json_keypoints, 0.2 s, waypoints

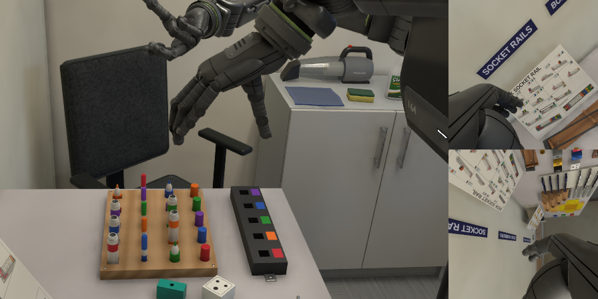R 609 -37 511, 77 45 45, -9 78 -62, 81, tips 13 -11 103, 20 89 104, 5 90 105, -9 34 56, -18 33 50. L 529 266 465, 0 0 -100, -100 0 0, 81, tips 13 10 103, 18 -89 104, 3 -90 105, -11 -90 102, -24 -88 86. Base. Camera 621 836 720, -15 -89 -43, -99 13 7
{"right": {"points": [516.5, -91.0, 456.7, 613.6, -76.4, 542.1, 604.1, 2.3, 480.2], "thumb": [12.7, -10.6, 103.2], "index": [19.9, 88.9, 104.3], "middle": [5.3, 89.6, 105.3], "ring": [-8.6, 34.0, 55.9], "little": [-18.1, 33.0, 50.3]}, "left": {"points": [529.0, 266.2, 585.1, 478.4, 266.1, 465.2, 579.0, 266.1, 465.0], "thumb": [12.6, 10.3, 103.3], "index": [17.8, -89.0, 104.3], "middle": [3.4, -89.5, 105.2], "ring": [-10.6, -90.1, 102.1], "little": [-23.7, -87.9, 85.7]}, "base": [0.0, 0.0, 0.000]}

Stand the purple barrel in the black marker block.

{"right": {"points": [530.0, -111.6, 429.4, 637.4, -175.4, 393.0, 652.8, -76.6, 404.0], "thumb": [12.5, -10.3, 103.3], "middle": [4.8, 89.6, 105.3], "ring": [-8.6, 34.1, 55.8], "little": [-18.0, 32.2, 50.3]}, "left": {"points": [529.0, 266.2, 585.1, 478.4, 266.0, 465.2, 579.0, 266.0, 465.0]}, "base": [0.0, 0.1, 0.000]}
